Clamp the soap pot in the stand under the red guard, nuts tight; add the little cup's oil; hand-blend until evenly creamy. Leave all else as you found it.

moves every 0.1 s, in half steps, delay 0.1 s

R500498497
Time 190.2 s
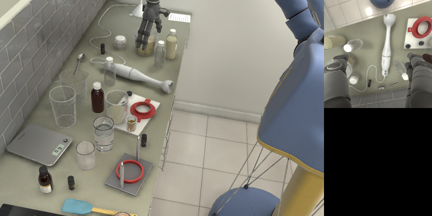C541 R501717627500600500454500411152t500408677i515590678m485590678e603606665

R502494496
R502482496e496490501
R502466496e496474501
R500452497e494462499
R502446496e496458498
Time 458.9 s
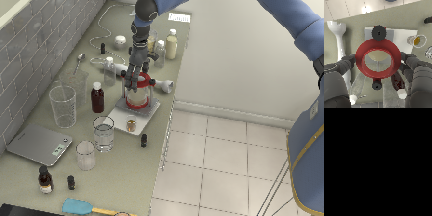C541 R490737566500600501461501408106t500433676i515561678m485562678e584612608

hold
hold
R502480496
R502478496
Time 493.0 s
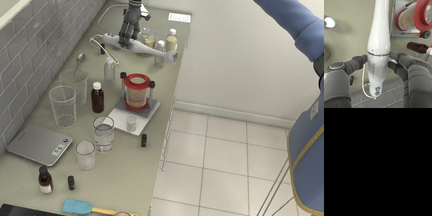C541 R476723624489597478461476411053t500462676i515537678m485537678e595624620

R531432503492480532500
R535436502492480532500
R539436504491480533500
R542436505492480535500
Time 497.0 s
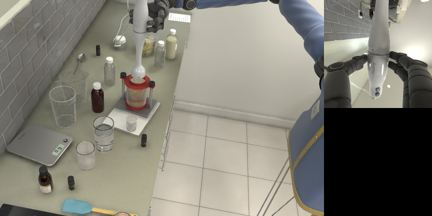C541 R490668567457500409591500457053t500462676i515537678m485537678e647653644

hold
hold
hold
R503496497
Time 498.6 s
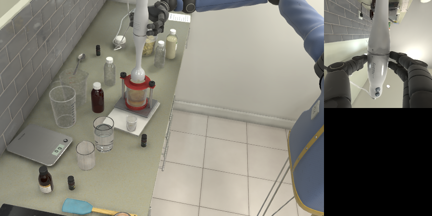C541 R491672569458499409591501457053t500462676i515537678m485537678e647654644

R502504496
R502504496
R505506496
R503504495
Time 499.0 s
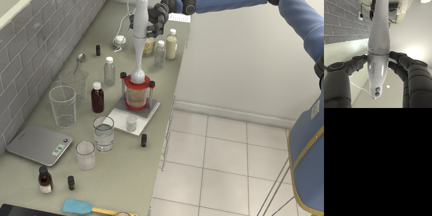C541 R491675569457499409591501457053t500462676i515537678m485537678e647655644

R502504496
R502504496
R503506497
R503506497
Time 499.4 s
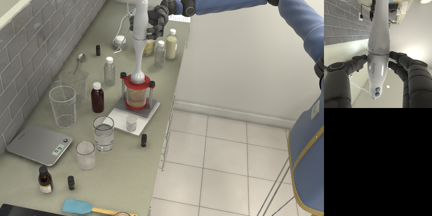C541 R491677569457499409591501457053t500462676i515537678m485537678e647655644

R503504497
R502502496
hold
R502494496
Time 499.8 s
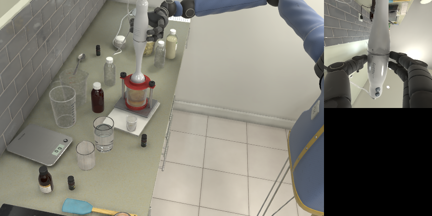C541 R491679569457499409591501457053t500462676i515537678m485537678e646656644

hold
hold
hold
hold
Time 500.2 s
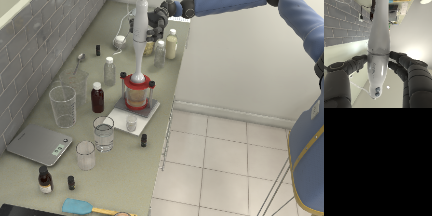C541 R491679569457499409591501457053t500462676i515537678m485537678e646656644

hold
hold
R503506495e493500498
R503522495
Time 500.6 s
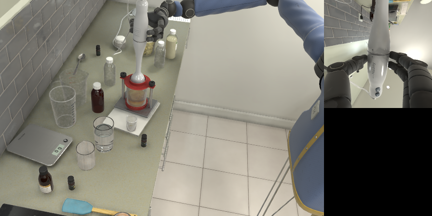C541 R491679569457499409591501457053t500462676i515537678m485537678e646656644

R502540496
R502554499
R502554499498500501500
R502550496
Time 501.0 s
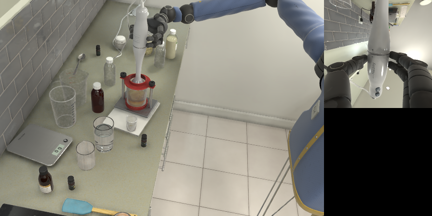C541 R491688569458499409591501458053t500462676i515537678m485537678e645658643

R503544495
R503538495
R503534497e483510498
R503532497
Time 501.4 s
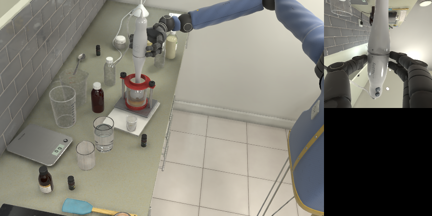C541 R491699569458498409591501458053t500462676i515537678m485537678e642661643

R500530497
R502528496
R502514496
hold
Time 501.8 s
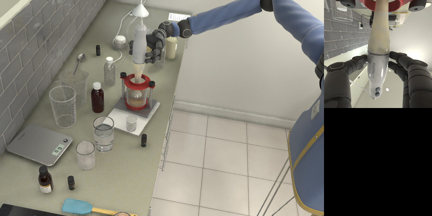C541 R491706569457498410591501457053t500462676i515537678m485537678e640663643

hold
hold
R503496497
R503500497
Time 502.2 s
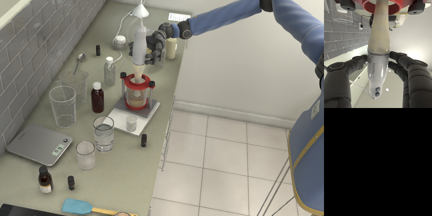C541 R491707569457498410591501457053t500462676i515537678m485537678e640663643

R502504496
R502506496
R500506497
R502504499
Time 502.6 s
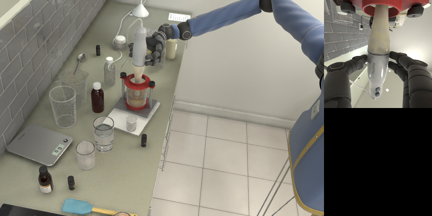C541 R491709569458498409591501458053t500462676i515537678m485537678e639664642

R503504497
R503494497
hold
hold
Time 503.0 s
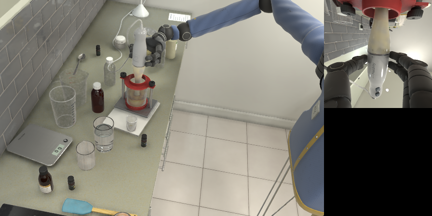C541 R491709568458498409591501458053t500462676i515537678m485537678e639664642

hold
hold
hold
hold
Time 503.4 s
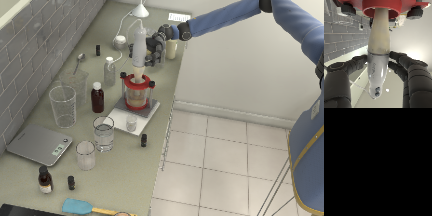C541 R491709569457498410591500457053t500462676i515537678m485537678e639664642

hold
hold
hold
R502496496
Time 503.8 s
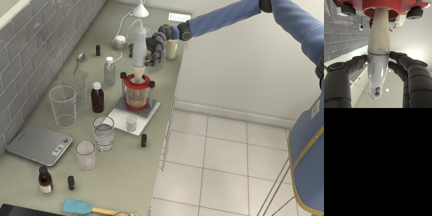C541 R491709569457498410591500457053t500462676i515537678m485537678e639664642

Rt500526492i500480495m500480495
R503496497t500508498i500495499m500494499
Rt500492500i500509500m500508500
Rt500487500i500512500m500512500
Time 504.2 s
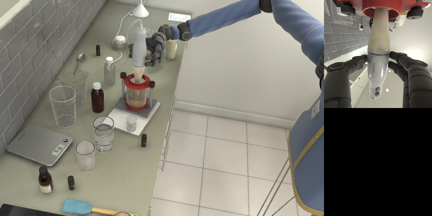C541 R491709569457498410591500457053t500462676i515538678m485538678e639664642

Rt500486501i500513500m500513500
Rt500491500i500507500m500508500
Rt500498500m500502500
hold
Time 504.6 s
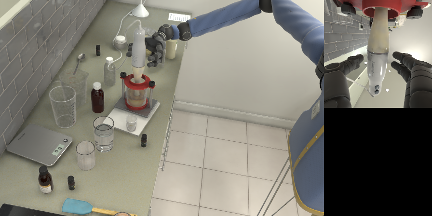C541 R491709569458498410591501457079t500448677i515550678m485550678e639664642

R502494496500506500500
R503488495502514499500
R505480493502524499500
R508474494502532499500
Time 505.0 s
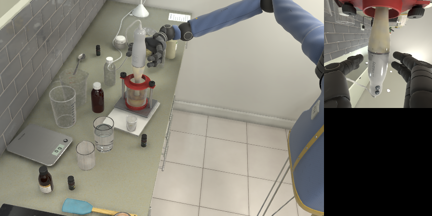C541 R491709569453498412588500453078t500449676i515550678m485550678e642664643

R508472494502536499500
R507470492500538500500
R505472491500538500500
R505472491502538499500
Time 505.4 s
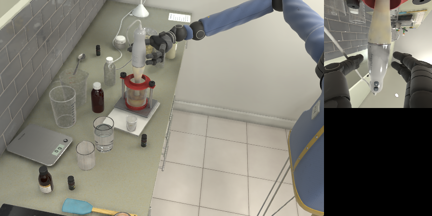C541 R491704568433499426574500433078t500449676i515550678m485550678e655662645

R504472492502538499500
R505472491502538499500
R505472491500538500500
R505470491500538500500
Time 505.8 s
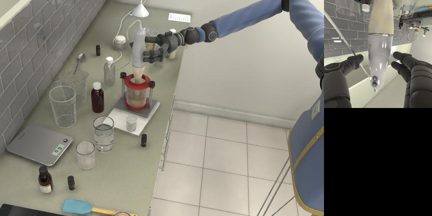C541 R491699567415500447553500415078t500449676i515550678m485550678e664662645

R504472492500538500500
R504472492500538500500e491494502
R504474489500538500500
R502474490501538502500
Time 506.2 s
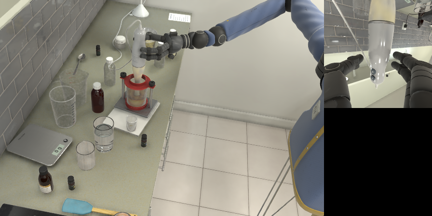C541 R492693567404501472528500404078t500449676i515550678m485550678e665662645

R504482492501528502500
R503490495500514500500
Re504512499
hold
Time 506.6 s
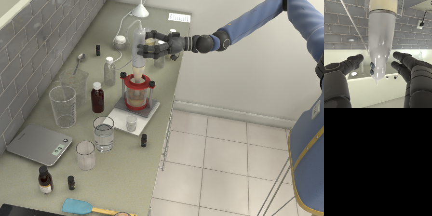C541 R492690566400501491509501400078t500449676i515550678m485550678e660662645

hold
Re507518499
hold
Re510524500
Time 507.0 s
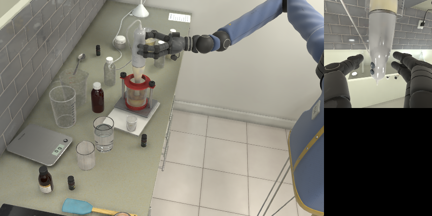C541 R492690566400501491509501400078t500449676i515550678m485550678e660664645

hold
Re510514500
hold
Re507512499
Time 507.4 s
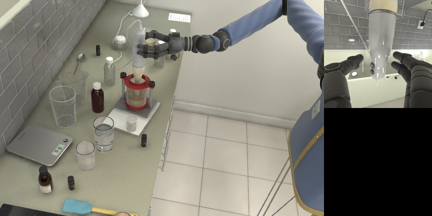C541 R492690567400501491509500400078t500449676i515550678m485550678e661667645

Re507514499
hold
Re507512499
hold
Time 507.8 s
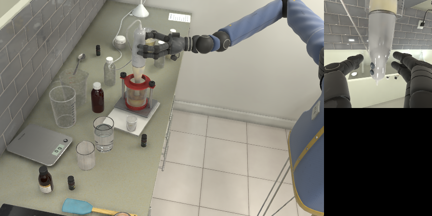C541 R492690566400501491509500400078t500449676i515550678m485550678e662670645

Re509518498
hold
Re509518498
hold
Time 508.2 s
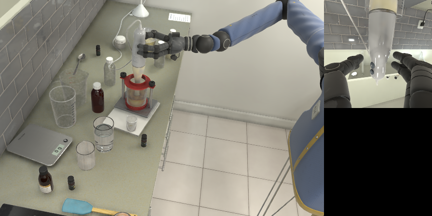C541 R492690566400501491509500400078t500449676i515550678m485550678e663672645

Re506514498
hold
R502498496e506514498
Re509518498
